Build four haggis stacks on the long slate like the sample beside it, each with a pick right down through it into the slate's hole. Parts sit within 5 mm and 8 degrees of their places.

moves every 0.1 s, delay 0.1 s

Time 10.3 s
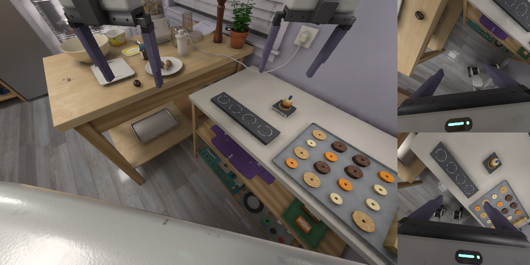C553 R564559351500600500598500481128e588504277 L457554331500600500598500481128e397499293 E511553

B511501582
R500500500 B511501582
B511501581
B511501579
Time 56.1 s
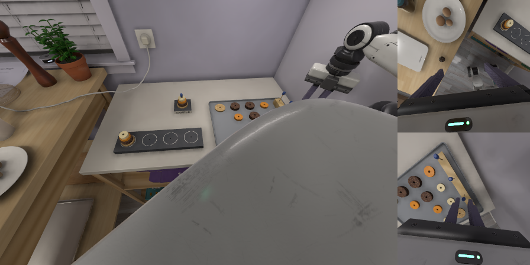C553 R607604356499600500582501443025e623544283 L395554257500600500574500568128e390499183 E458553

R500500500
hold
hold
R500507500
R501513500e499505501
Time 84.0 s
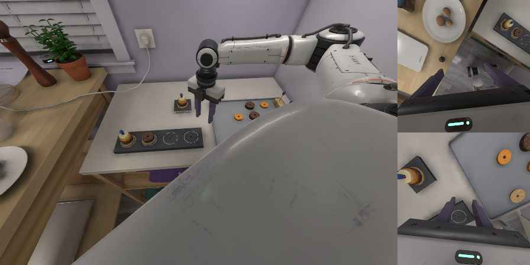C553 R507614355499600500582500443052e578538340 L395554257500600500574500568128e390499183 E458553

R547505516
R547505516
R548505516
R547506516
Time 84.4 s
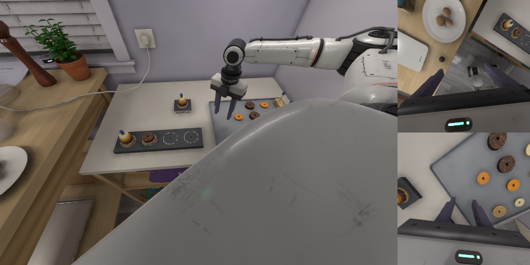C553 R528617363500600499582500443052e594538331 L395554257500600500574500568128e390499183 E458553

R541507515
R535507512
R524508508
R514508505
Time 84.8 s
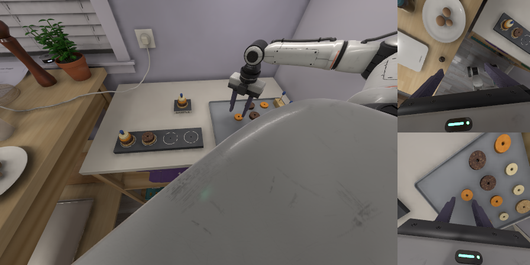C553 R546620369500600499582500443052e602536323 L395554257500600500574500568128e390499183 E458553

R506505503
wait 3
R500500500
hold
hold
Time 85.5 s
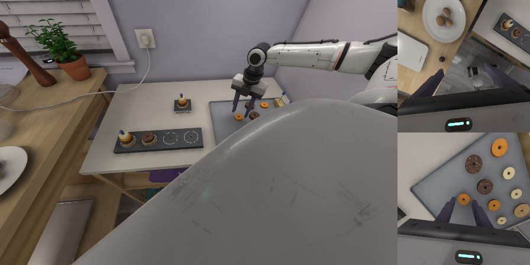C553 R548621370500600500582500443052e603536322 L395554257500600500574500568128e390499183 E458553

R500506500
R500512500
R500514500
R500512500
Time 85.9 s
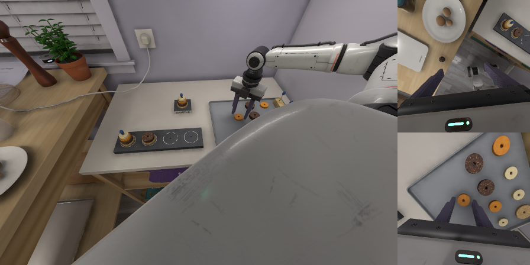C553 R548625370500600499582500443052e603536323 L395554257500600500574500568128e390499183 E458553

R500509500
R500506500
R500503500
hold
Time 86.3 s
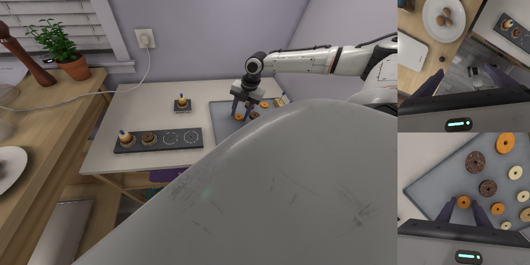C553 R548628370500600500582500443052e602537324 L395554257500600500574500568128e390499183 E458553

hold
R500500500500500500487
hold
hold
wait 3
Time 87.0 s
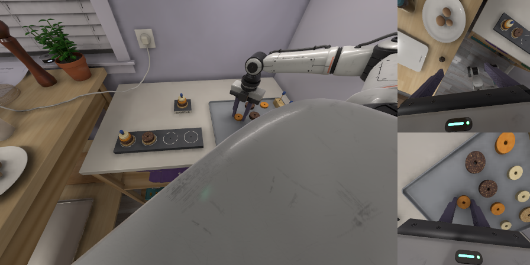C553 R548629370500600500582500443041e602537324 L395554257500600500574500568128e390499183 E458553

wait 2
R500490500
R498480499
R487475495
R473475491
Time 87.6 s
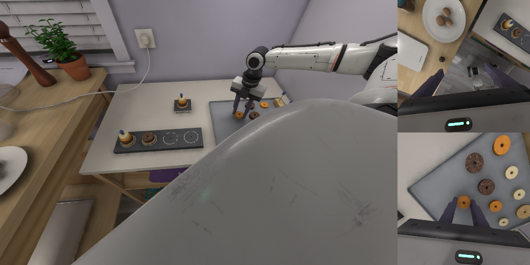C553 R547623369500600500582500443041e603536323 L395554257500600500574500568128e390499183 E458553

R461481488
R455489485
R453494484e475502522
R452495484e471500523
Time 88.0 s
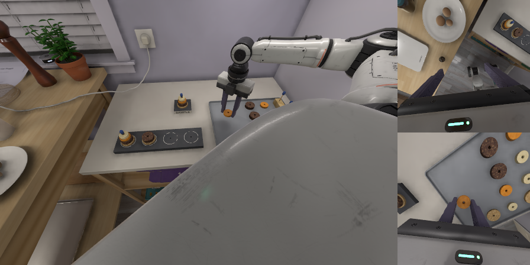C553 R529616363500600500582500443041e597537328 L395554257500600500574500568128e390499183 E458553

R452496483e469501521
R452497483e466503520
R452497483e464500519
R452497484
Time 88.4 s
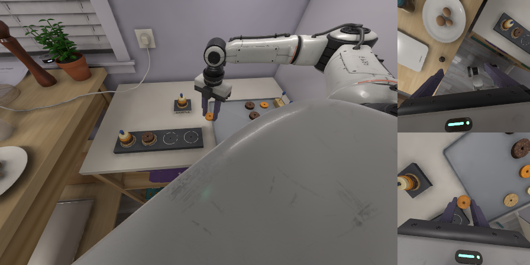C553 R508614356500600500582500443041e583538338 L395554257500600500574500568128e390499183 E458553

R452497484
R452497483
R452497484
R452497484
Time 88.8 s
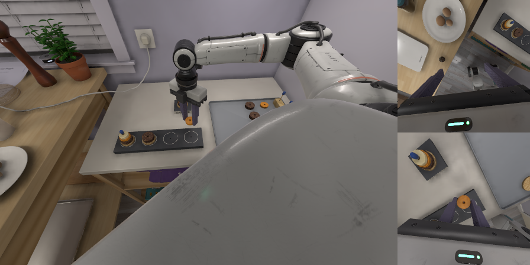C553 R487612348500600500582499443041e564538344 L395554257500600500574500568128e390499183 E458553

R452497484
R452497483e454497501
R452498483
R453498484
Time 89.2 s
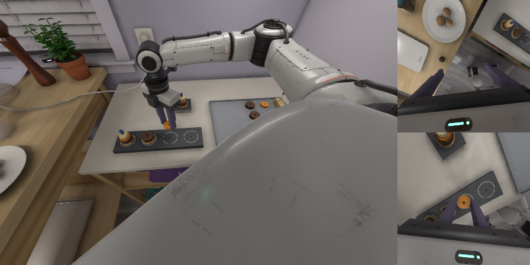C553 R465610340501600500582499443041e542537346 L395553257500600500574500568128e390498183 E458553

R458500486
R465503488
R475505492
R485506496
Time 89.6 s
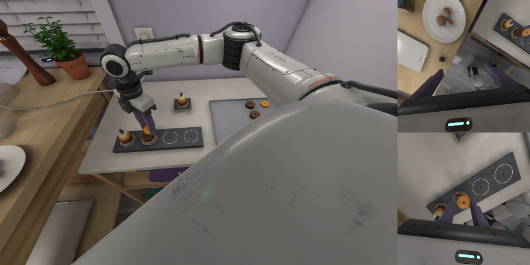C553 R448610334501600499582499443041e524538343 L395553257500600500574500568128e390498183 E458553

R493504498
hold
hold
hold
hold
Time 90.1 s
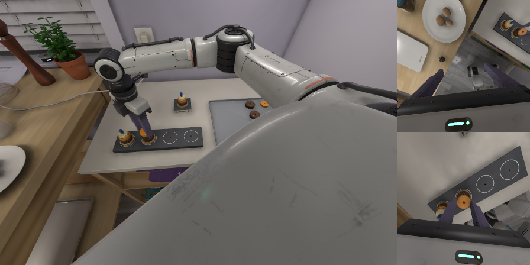C553 R445612333500600500582500443041e520539341 L395553257500600500574500568128e390498183 E458553

R500505500
R500509500
R500510500
R500508500
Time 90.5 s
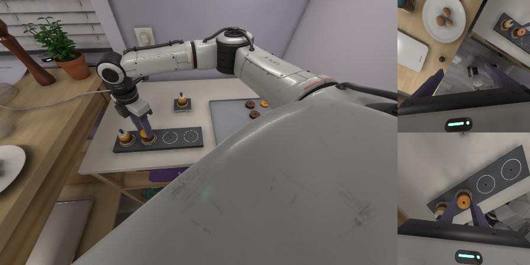C553 R445614333500600500582500443041e520540341 L395553257500600500574500568128e390498183 E458553

R500505500
R500503500500500500509
hold
hold
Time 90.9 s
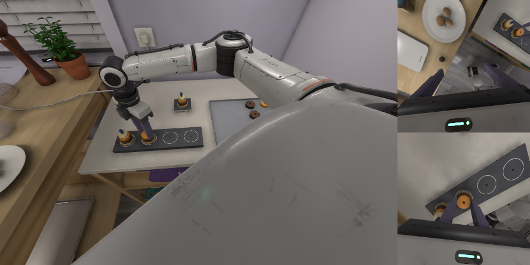C553 R445617334500600500582500443041e520542341 L395553257500600500574500568128e390498183 E458553

R500500500
hold
hold
R500490500
R503480501
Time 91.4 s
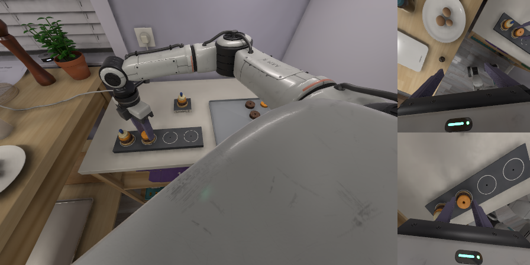C553 R445616333500600500582500443050e520542341 L395553257500600500574500568128e390498183 E458553

R519478504
R536483507500500500495
R546490509e547493511
R551497509e549495508
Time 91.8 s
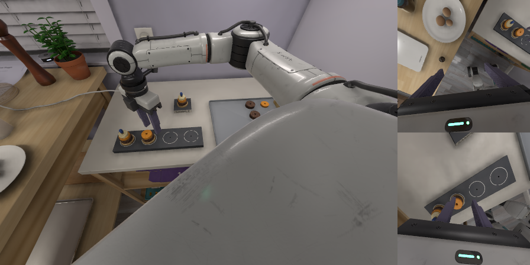C553 R456608336499600500582501443050e528538344 L395553257500600500574500568128e390498183 E458553

R552502508e550500504
R553505507e550502500
R553506506e552499497
R553505505
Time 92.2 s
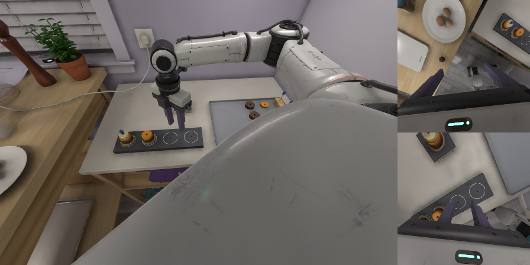C553 R479609339499600500582501443045e552538346 L395554257500600500574500568128e390499183 E458553

R552504503
R552504502
R553505501
R553505500
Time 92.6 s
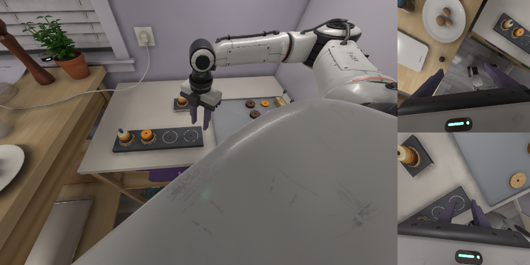C553 R503610341499600500582501443045e575537341 L395552257500600500574500568128e390498183 E458553

R553505499
R552504498
R552504496
R553505495
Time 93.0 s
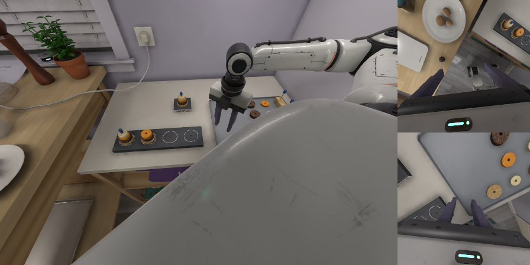C553 R526612340499600500582501443045e598536328 L395552257500600500574500568128e390498183 E458553

R553505494
R552505493
R552505492
R551506491
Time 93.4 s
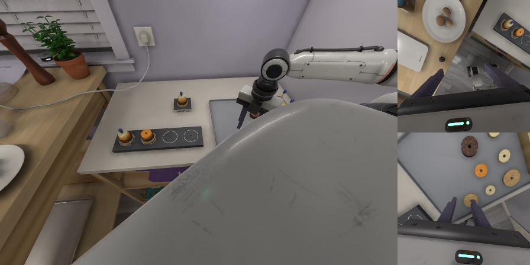C553 R550614338499600500582501443045e615534307 L395552257500600500574500568128e390498183 E458553

R545508491e517495455
R538508492
R527509495
R517509496
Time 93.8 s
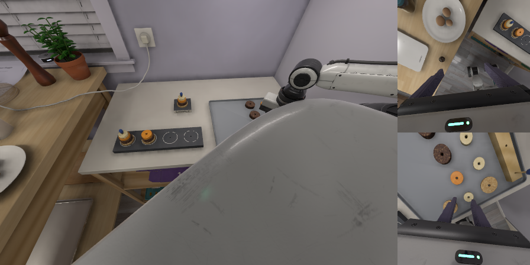C553 R568618334499600500582500443045e623532287 L395553257500600500574500568128e390498183 E458553

R507505498
R502501500
hold
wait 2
R500506500
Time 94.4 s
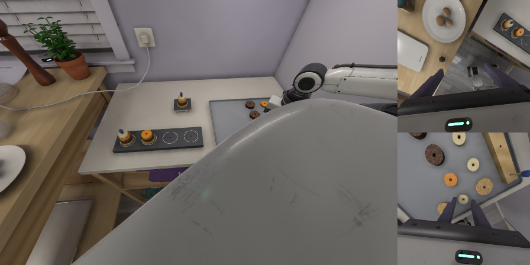C553 R571620334500600500582500443045e623531284 L395553257500600500574500568128e390498183 E458553

R500512500
R500513500
R500512500
R500510500
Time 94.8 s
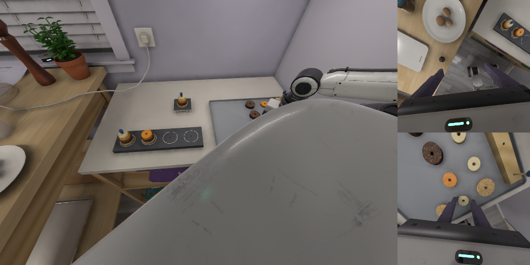C553 R571624333500600499582500443045e623531285 L395553257500600500574500568128e390498183 E458553

R500507500
hold
hold
R500500500500500500487
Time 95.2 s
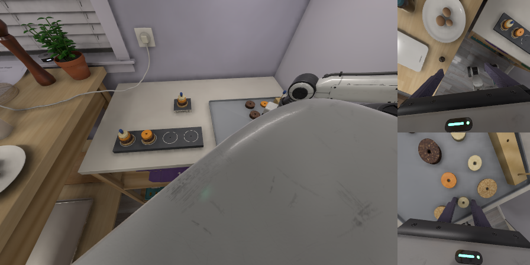C553 R571627334500600500582500443045e623531287 L395553257500600500574500568128e390498183 E458553

hold
hold
hold
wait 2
R500489500e502503493
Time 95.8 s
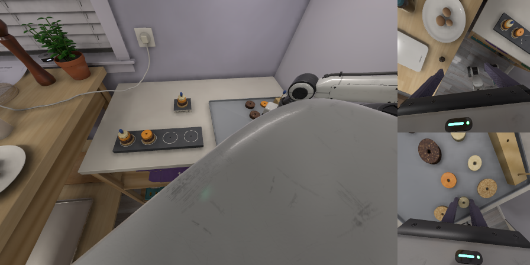C553 R572627334500600500582500443034e623531287 L395553257500600500574500568128e390498183 E458553

R497478501
R484474504
R469476507
R457482509
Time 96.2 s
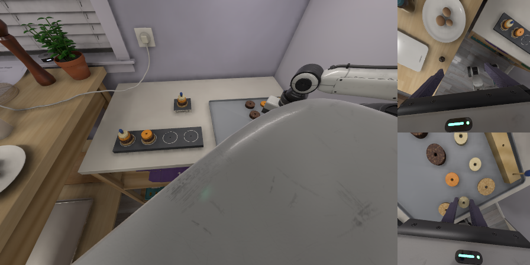C553 R568619335500600500582500443034e623531287 L395553257500600500574500568128e390498183 E458553

R451488510
R448493509
R448495508
R448496507
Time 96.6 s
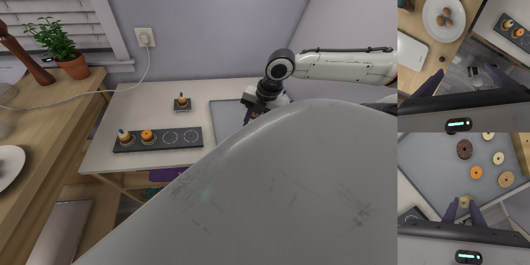C553 R548613338500600500582500443034e615534307 L395553257500600500574500568128e390498183 E458553

R447496506
R446496504
R447496503
R447496502e454500534
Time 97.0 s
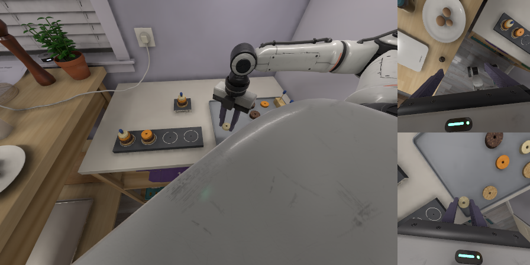C553 R524611341501600499582499443034e597537328 L395553257500600500574500568128e390498183 E458553

R447496501
R447495500
R447496499
R446496498
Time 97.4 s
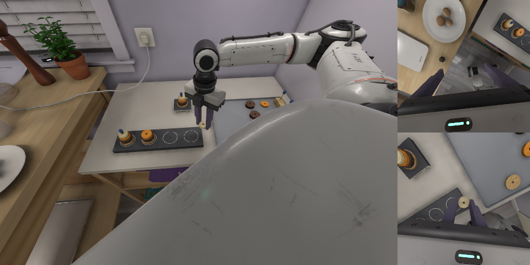C553 R500610341501600499582499443034e575537341 L395553257500600500574500568128e390498183 E458553

R447496496
R447496495
R447496494e449496503
R447497493501500501500
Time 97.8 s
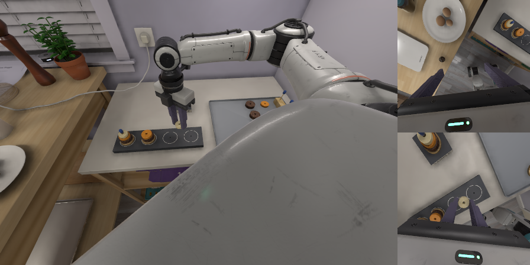C553 R476608339501600499582499443034e551538346 L395553257500600500574500568128e390498183 E458553

R448497492
R454500492
R461502493
R472504495
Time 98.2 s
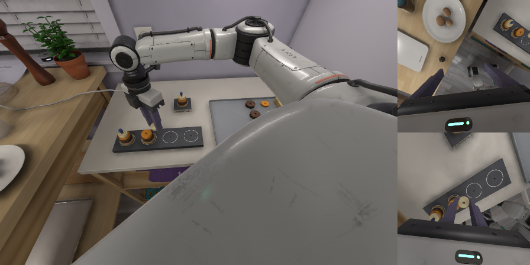C553 R454606335501600500582499443034e528536344 L395552257500600500574500568128e390498183 E458553

R483506496
R492504498
hold
hold
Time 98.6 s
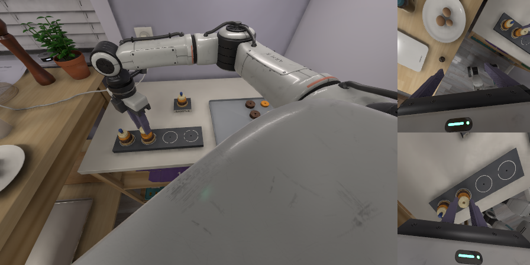C553 R445608333500600500582500443034e520538341 L395552257500600500574500568128e390498183 E458553

hold
hold
R500505500e500498500 Le498495499
R500510500
